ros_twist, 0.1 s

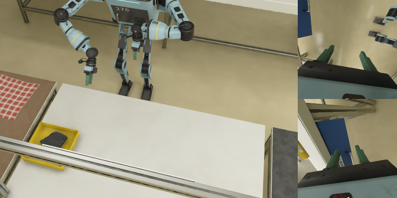R 606 -165 773, 63 -1 -78, -78 1 -63, 48. L 385 120 903, 14 -1 -99, -99 2 -14, 80. Base. Camera 1906 535 2446, -60 -13 -79, -22 97 1

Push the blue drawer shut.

right_twist: {linear: {x: -0.187, y: 0.005, z: 0.088}, angular: {x: 0.03, y: 0.42, z: 0.01}}
right_gripper: {position: 0.080}
left_twist: {linear: {x: 0.000, y: 0.000, z: 0.000}, angular: {x: 0.00, y: 0.00, z: 0.00}}
left_gripper: {position: 0.080}
cmd_vel: {linear: {x: 0.000, y: 0.000}, angular: {z: 0.00}}
